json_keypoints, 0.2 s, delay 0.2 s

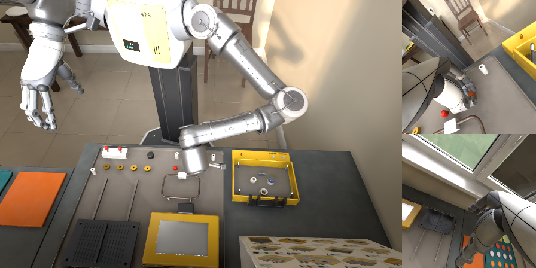R 561 38 442, 0 0 -100, 100 0 0, 104, tips 9 -10 133, 25 112 135, 7 113 135, -11 113 131. L 381 309 35, 0 0 -100, 95 32 0, 6, tips 17 -38 134, 26 -62 136, 7 -60 135, -11 -43 67. Base. Camera 856 467 836, -61 -20 -77, -30 95 0
{"right": {"points": [561.7, 38.2, 562.2, 499.6, 37.9, 442.3, 623.3, 37.9, 442.0], "thumb": [8.8, -10.0, 133.1], "index": [24.9, 112.2, 134.9], "middle": [6.5, 112.7, 135.3], "ring": [-11.4, 113.1, 131.4]}, "left": {"points": [381.0, 309.3, 155.3, 393.8, 313.3, 35.3, 369.0, 304.9, 35.2], "thumb": [16.6, -38.2, 133.7], "index": [25.9, -61.6, 135.6], "middle": [7.1, -59.7, 135.3], "ring": [-10.5, -43.3, 66.9]}, "base": [0.0, 0.0, 0.000]}

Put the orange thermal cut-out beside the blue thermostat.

{"right": {"points": [561.4, 38.3, 562.4, 499.2, 37.9, 442.6, 622.9, 37.9, 442.2]}, "left": {"points": [381.9, 308.9, 184.3, 391.9, 312.0, 64.3, 372.9, 305.6, 64.3], "thumb": [17.4, -49.7, 130.1], "index": [24.0, -53.8, 133.5], "middle": [6.1, -53.1, 133.2], "ring": [-10.5, -44.3, 62.9]}, "base": [0.0, 0.1, 0.000]}
